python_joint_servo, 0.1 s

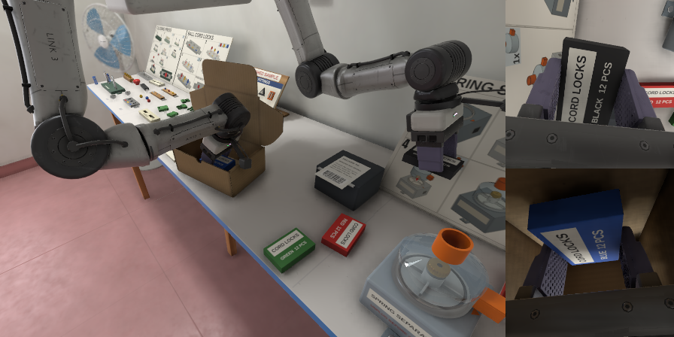R joints 26 20 -96 110 51 -93 80, 106 -30 45, -44 -12 -89, 26 -96 0, 54. L joints 20 9 -12 94 8 -93 14, 558 222 153, 32 1 -95, 3 -100 0, 54. Torso joints 509. Base. Camera 682 -315 446, -66 48 -58, 61 79 -5
right.servo_j([0.460, 0.349, -1.673, 1.922, 0.891, -1.619, 1.394])
right.gripper.move(0.054)
left.servo_j([0.345, 0.152, -0.202, 1.633, 0.146, -1.621, 0.243])
left.gripper.move(0.054)
torso.move(0.509)
base.move(0.000, 0.000, 0.000)

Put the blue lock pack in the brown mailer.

right.servo_j([0.448, 0.344, -1.681, 1.869, 0.868, -1.581, 1.363])
right.gripper.move(0.070)
left.gripper.move(0.042)
